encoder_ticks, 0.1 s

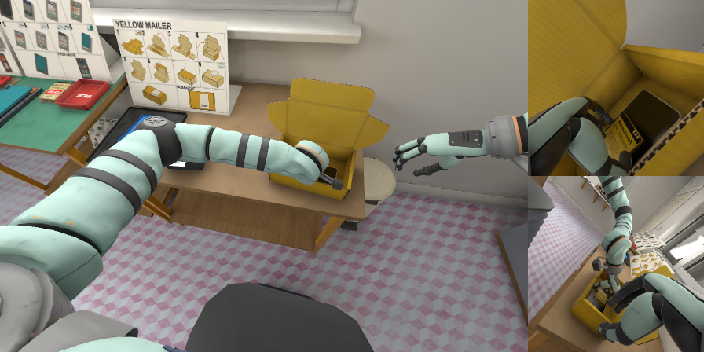R joints 57 79 -39 113 134 -65 -25, 479 -193 884, 3 17 -98, 17 97 17, 24, tips 12 21 104, 18 57 105, 3 58 105. L joints 81 31 -81 98 58 -90 114, 537 -11 724, 0 0 -100, -99 11 0, 29, tips 13 -12 91, 13 -68 91, 5 -38 53. Torso joints 148. Base. Head 14 45. Camera 200 19 1242, 49 18 -86, 24 -97 -6
2701,2947,1605,3334,3570,1308,1758,24,12,21,104,18,57,105,3,58,105,2973,2402,1131,3162,2711,1030,3348,29,13,-12,91,13,-68,91,5,-38,53,148,0,0,2048,2210,2558

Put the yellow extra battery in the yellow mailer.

2702,2948,1606,3334,3570,1308,1759,24,13,21,104,18,57,105,3,58,106,2974,2399,1130,3160,2717,1018,3354,31,12,-10,91,13,-70,91,5,-38,53,148,0,0,2048,2209,2558
